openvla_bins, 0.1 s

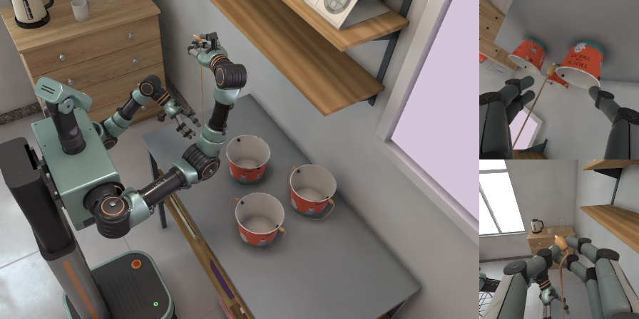R -129 -370 1440, -45 -58 68, 89 -33 31, 0, tips 0 -6 144, 12 17 149, -12 -2 142. L -181 -119 1802, 68 70 22, 21 -47 86, 79, tips 0 52 146, 12 -43 147, -12 -43 147. Base. Camera 1576, 4 -63 -77

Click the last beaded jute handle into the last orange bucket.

128 128 128 128 128 128 0 128 128 128 128 128 128 128 128 128 130 132 128 129 125 131 122 128 126 128 128 131 128 128 131 128 128 128 128
